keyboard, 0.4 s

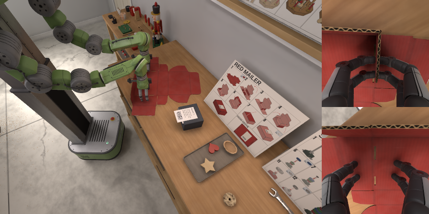R -132 852 693, 2 100 0, 1 0 100, 83, tips 18 -48 147, 18 50 146, -18 48 147, -18 -47 146. L -135 857 919, -1 100 0, 1 0 100, 0, tips 19 9 129, 18 -6 130, -18 -5 129, -18 5 129. Base. Camera 870, -3 82 57, 100 4 0

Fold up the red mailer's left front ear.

R> index 0 -2 1 L> d1 f1 thumb 0 3 3 index 0 -4 4 middle 0 -4 4 ring 0 4 4
